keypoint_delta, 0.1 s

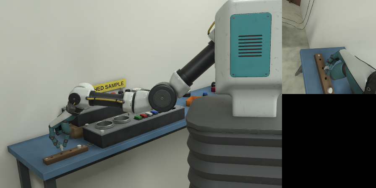R -337 476 1176, 0 100 0, -100 0 9, 7, tips 15 36 124, 23 58 125, 5 57 125, -10 41 57, -21 40 52. Base. Camera 535, -1 24 97, 100 6 0

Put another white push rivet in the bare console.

R517468518493499500506499501t502517494i498491496m500493497r500500500l500501499 B500500500
